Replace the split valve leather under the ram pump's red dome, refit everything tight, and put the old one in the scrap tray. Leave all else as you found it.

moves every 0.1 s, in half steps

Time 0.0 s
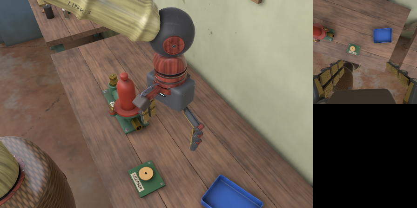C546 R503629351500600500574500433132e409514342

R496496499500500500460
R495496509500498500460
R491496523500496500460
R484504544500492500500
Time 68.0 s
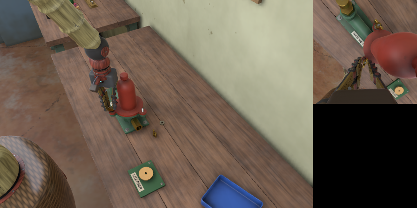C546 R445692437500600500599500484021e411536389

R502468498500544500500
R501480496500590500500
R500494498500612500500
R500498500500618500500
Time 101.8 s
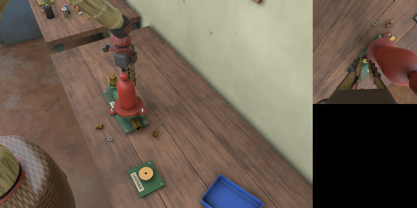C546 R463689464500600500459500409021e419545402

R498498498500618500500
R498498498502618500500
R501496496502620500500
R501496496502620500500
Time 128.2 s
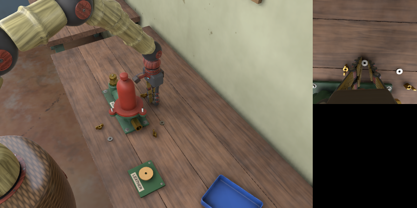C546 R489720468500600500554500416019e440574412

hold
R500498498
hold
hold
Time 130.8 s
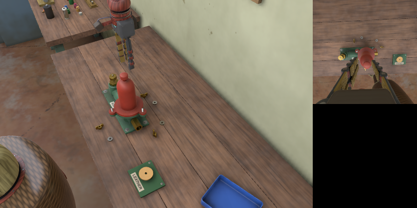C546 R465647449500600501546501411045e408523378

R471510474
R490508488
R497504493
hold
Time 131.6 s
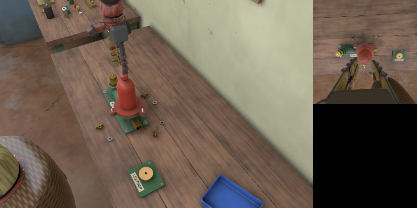C546 R462649446500600500546500411046e406522377

R501528496
R501544494
R501544496
R499536496
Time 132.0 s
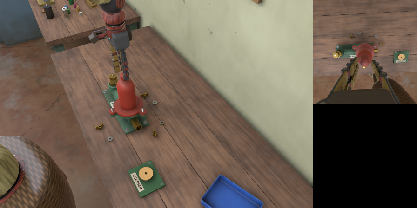C546 R462657446500600500546500411045e409525380

R499524496
R499510496
hold
hold
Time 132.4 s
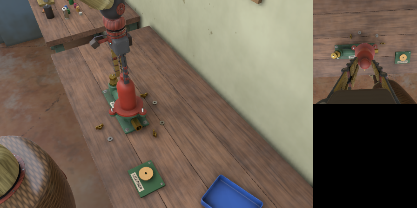C546 R462661445500600500546500411046e409526381

R501496496500500500476
hold
hold
hold
hold
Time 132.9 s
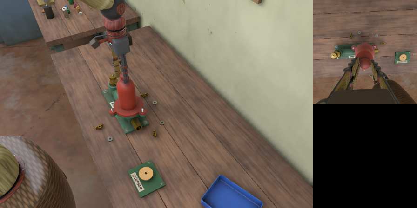C546 R462661445500600499546500411034e410526381

hold
hold
hold
hold
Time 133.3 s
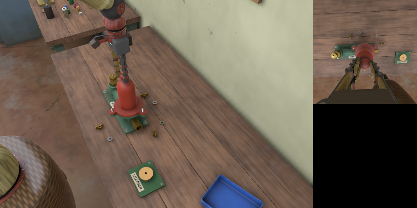C546 R462661445500600499546500411031e410526381

hold
hold
hold
R501484496
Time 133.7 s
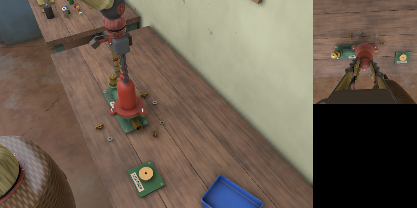C546 R462661445500600499546500411031e410526381

R501472496
R500458498
R500444498
R500440498502500498500
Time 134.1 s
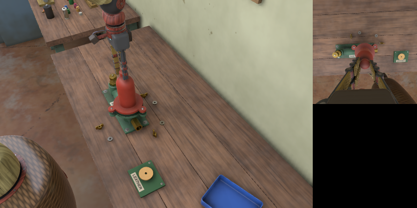C546 R462656445499600499546499411031e408524379

R502430498
R518426503
R541426508
R567446514
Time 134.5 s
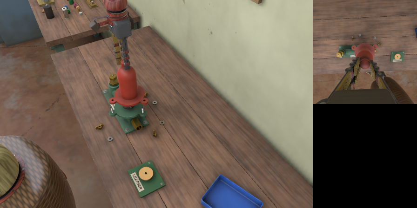C546 R466644446499600499546500411031e407522376

R586460518
R592472519
R594476520
R590482519
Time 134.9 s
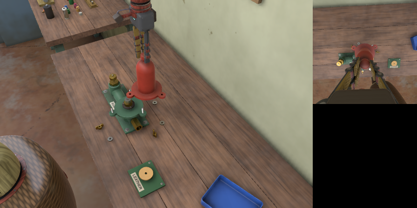C546 R485642451499600499546500411031e416526381

R589486517
R588494519
R588502519
R582518518
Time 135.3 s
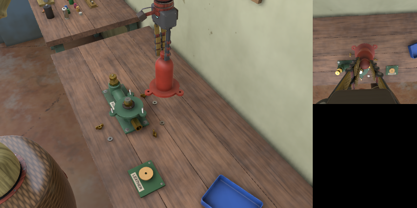C546 R503644455499600499546500411031e428535388

R571536514
R553554510
R543564508
R537570507
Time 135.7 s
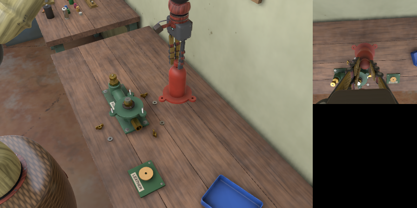C546 R515658458499600500546500411031e439546393

R535570507
R531568507
R522564503
R510546501
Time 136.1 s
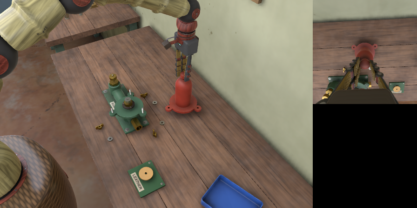C546 R521675459499600500546500411031e446558397

R500526500
R496502499
hold
hold
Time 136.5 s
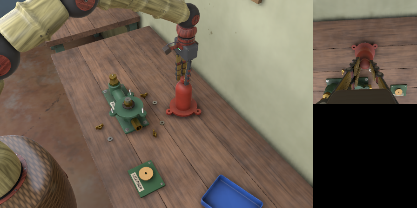C546 R521678459499600500546500411031e448560398

hold
hold
hold
hold
R494484499
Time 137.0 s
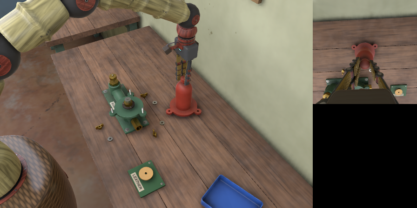C546 R521679459500600500546500411031e448561399

hold
hold
hold
hold
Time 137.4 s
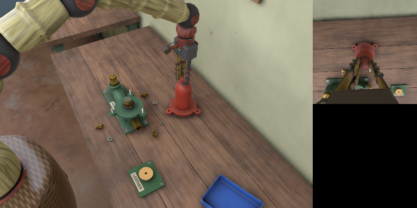C546 R521679460500600500546500411031e447560399

R498490498
R498496498
R498502498
R498512498500500500515
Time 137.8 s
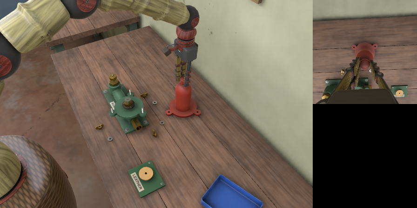C546 R521681460500600500546500411031e448562399

hold
hold
hold
hold
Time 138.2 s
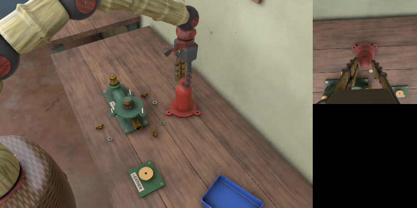C546 R521681459500600500546500411046e448562399

hold
hold
R496498497
hold
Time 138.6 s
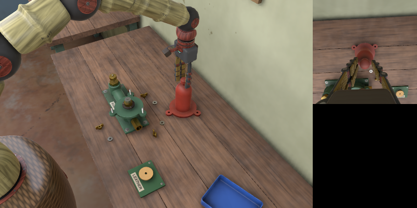C546 R521682460500600500546500411046e449563400

hold
hold
R498482498
R496466497
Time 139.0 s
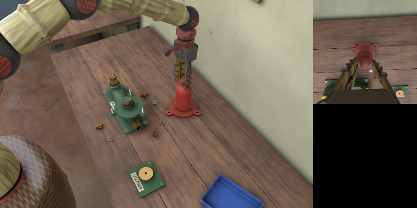C546 R521680460500600500546500411046e448563399

R488442496500504500500
R471432490500512500489
R442438484500536500500
R412460477500558500500
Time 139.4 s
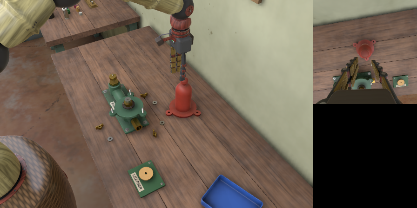C546 R513669457500600500530500405046e443553396

R396486475500576500500
R398498475500584500500
R404510476500588502500
R410516477500590502500
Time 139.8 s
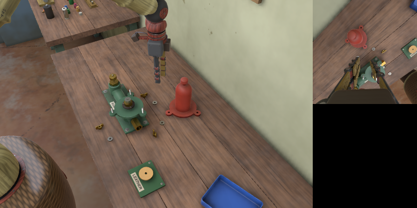C546 R493669453501600500473500404035e431542392

R412520477500590502500
R412520477502590502500
R409524475502588502500
R407528474500584502500
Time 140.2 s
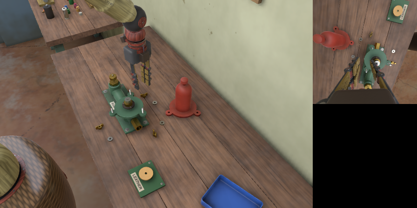C546 R475675449501600500422501438035e422536389

R414532478500570502500
R430534482500554500500
R454532485500534500500
R473524490500518502500
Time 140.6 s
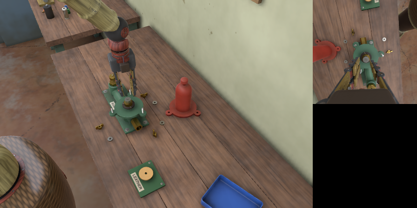C546 R462682446501600500405501468035e416535389

R489510494502508502500
R497502495
hold
R499496496
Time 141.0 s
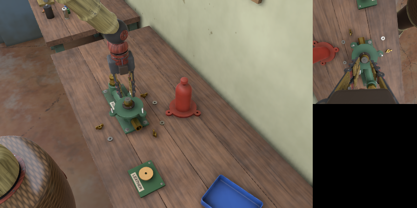C546 R461683446500600500405500470035e416536390

hold
hold
hold
R503498496
hold
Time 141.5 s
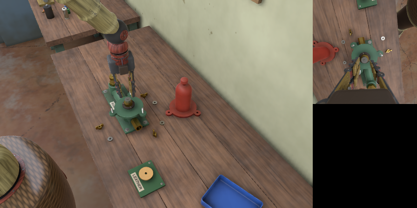C546 R462683445500600500405500470035e416536390

hold
hold
R500508498
R500520498
R501532496
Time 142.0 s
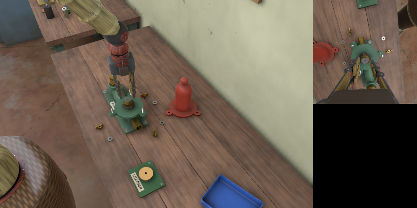C546 R462685445500600500405500470035e417537391

R502534498
R501530496
R499518496
R499506496
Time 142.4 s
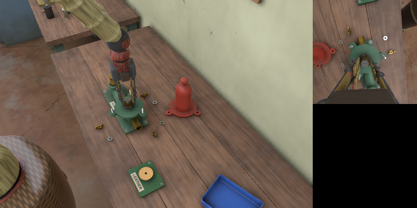C546 R462692446500600500405500470035e420540393

Re512504516
R500498498
R500498498500500500481
hold
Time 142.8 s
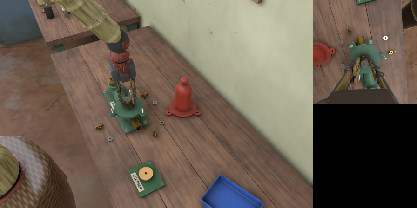C546 R462692446500600500405500470035e420540394

hold
hold
hold
hold
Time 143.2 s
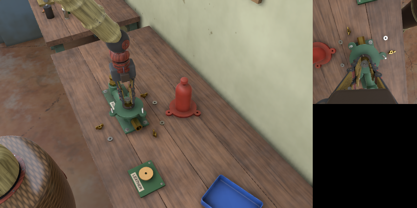C546 R462692446500600500405500470025e420540394

hold
hold
hold
hold
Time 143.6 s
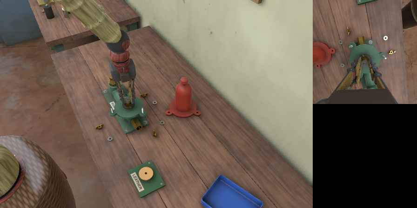C546 R462692446500600500405500469024e420540394

hold
hold
R501496496500458500500
R501496496500414500500
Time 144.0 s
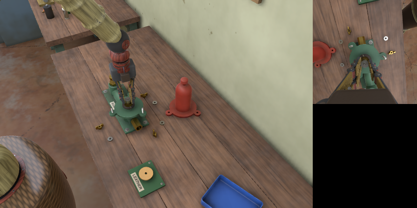C546 R462692446500600500408500461024e420540394

R500496498500390500500
R500496498500390500500
R500496498500390500500
R500496498500390500500
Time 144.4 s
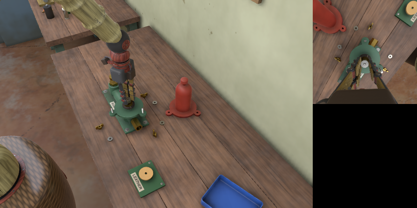C546 R462692445500600500461500408024e420540394

R500496498500388500500
R500496498500388500500
R500496498500390500500
R498496498500390500500
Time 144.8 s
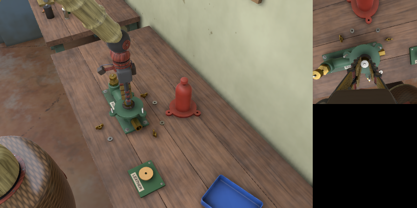C546 R462692445499600500536500407024e420541394

R498496498500390498500
R498496498500388498500
R498496498500388500500
R498496498500390500500
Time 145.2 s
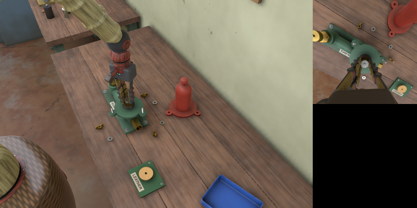C546 R462692445500600500591500459024e420541394

R498496498500390500500
R498496498500390500500
R498496498500390498500
R498496498500390498500
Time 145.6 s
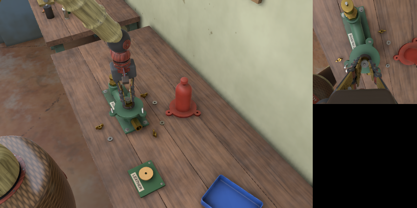C546 R462692446499600500594501534024e420541394

R498496498500388498500
R499496496500388498500
R499496496500390500500
R499496496500390500500
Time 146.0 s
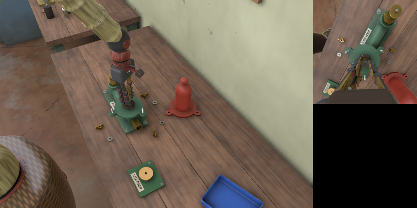C546 R462692446500600500543501590024e420541394

R499496496500390500500
R499496496500388500500
R499496496500388500500
R499496496500396500511
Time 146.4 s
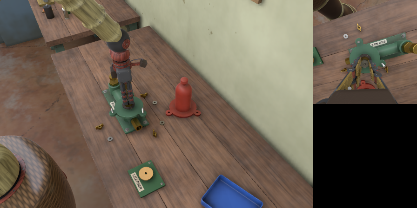C546 R462692446500600500467500595024e420541394

R499496496500434500500
R499496496500472500500
hold
hold
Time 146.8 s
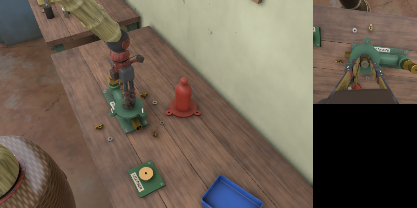C546 R462692445500600499441500580035e420540394

hold
R500498498500508500500
R500496498500544500500
R501496496502584500500
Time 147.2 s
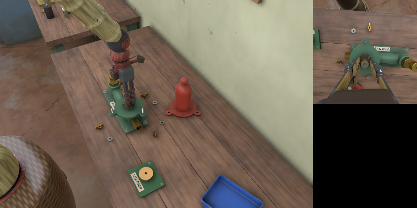C546 R462692446500600499450501587035e420541394

R501496496502606500500
R501498496500610500500
R500498498500610500500
R500496498500610500500
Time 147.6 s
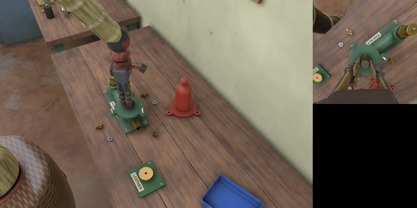C546 R462692445500600500523500597035e420541394

R500496498500610500500
R501496496500610500500
R499498496500610500500
R501496496500612500500
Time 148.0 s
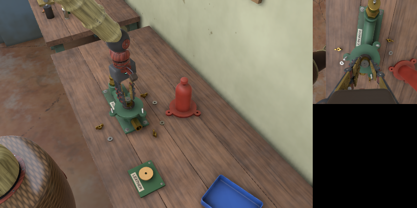C546 R462692445500600500584500554035e420541394

R500496498500612500500
R500496498500610500500
R498498498500610500500
R499498496502610500500
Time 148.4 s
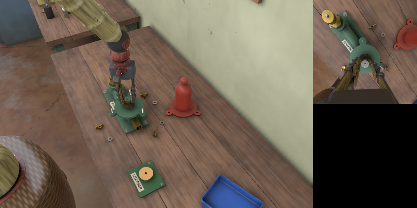C546 R462692446500600499598500479035e420541394

R501496496502610500500
R501496496500610500500
R500496498500610500500
R500498498500610500500
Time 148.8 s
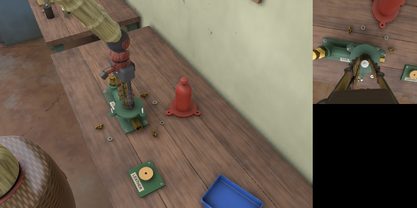C546 R462692446500600500556500417035e420541394

R500498498502610500500
R499498496502610500500
R499496496502612500500
R501496496500612500500
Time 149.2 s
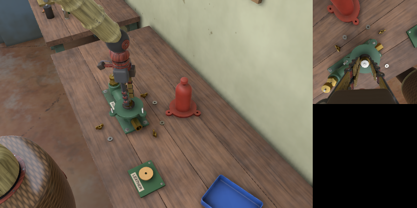C546 R462692446500600500482500402035e420540393

R501496496500610502500
R500498498500610502500
R500496498500610500500
R500496498500604500500
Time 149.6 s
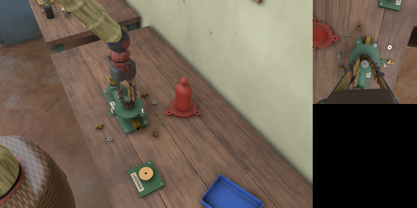C546 R462692446500600500418500443035e420541394

R499496496502568498500
hold
R499498496500504500500
R500496498500500500481
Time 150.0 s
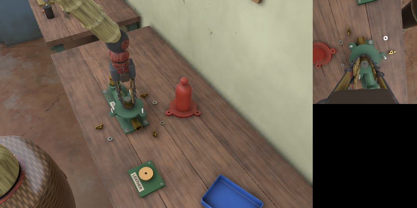C546 R462692445500600500405500470035e420540393

hold
hold
hold
Re512502514
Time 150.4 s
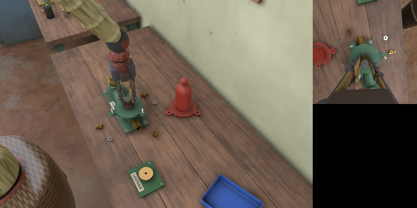C546 R462692446501600500405501470028e419540393

hold
hold
hold
hold
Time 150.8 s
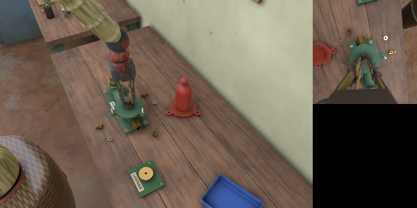C546 R462692446501600500405501470024e420540394

hold
hold
hold
R499498496500456500500
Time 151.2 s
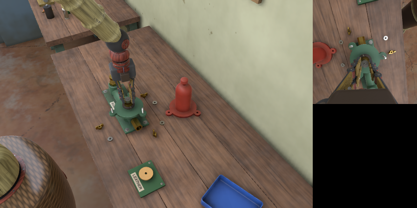C546 R462692446501600500405501470024e420540394

R499498496500414500500
R499496496500392500500
R499496496500390500500
R499496496498388500500
